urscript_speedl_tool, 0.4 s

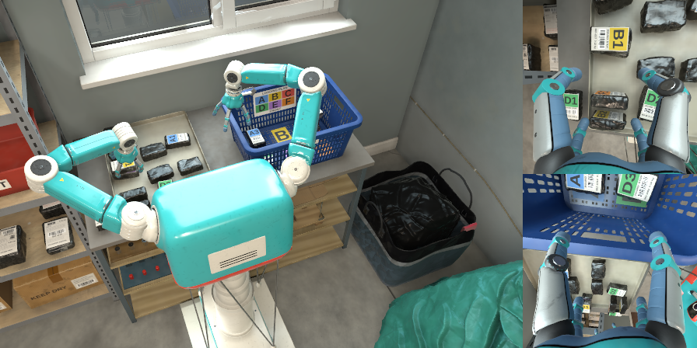R -121 1181 1355, -11 99 -3, -29 -6 -96, 126, tips 0 -73 123, 73 0 123, 0 73 123, -73 0 123. L -519 1251 1172, -23 94 26, 38 -16 91, 100, tips 0 57 123, 57 0 123, 0 -57 123, -57 0 123. Base. Camera 1447, 0 75 67, 100 0 0

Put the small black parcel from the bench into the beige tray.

speedl(in_tool([-0.170, 0.195, 0.080, -0.01, -0.07, -1.08]), a=5) # right
rq_move(0) # right
set_thumb([0.000, 0.000, 0.000]) # right
set_index([0.000, 0.000, 0.000]) # right
set_middle([0.000, 0.000, 0.000]) # right
set_ring([0.000, 0.000, 0.000]) # right
speedl(in_tool([0.050, -0.253, -0.043, 0.28, -0.55, -0.01]), a=5) # left
rq_move(51) # left
set_thumb([0.000, 0.000, 0.000]) # left
set_index([0.000, 0.000, 0.000]) # left
set_middle([0.000, 0.000, 0.000]) # left
set_ring([0.000, 0.000, 0.000]) # left
set_base([0.000, 0.000, 0.000])
